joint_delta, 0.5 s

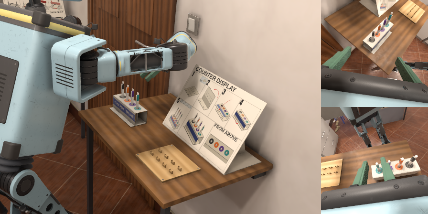R joints 114 35 -102 64 -39 111 59, 471 -228 210, -72 35 -59, 44 90 0, 30. L joints 75 28 -44 107 83 -80 -26, 483 30 210, 4 -70 -71, -100 -5 -1, 110. Torso joints 444. Base. Camera -890 -1028 849, 79 42 -44, 50 -86 8

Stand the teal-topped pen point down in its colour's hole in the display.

R508501505502506509509500 B500500500
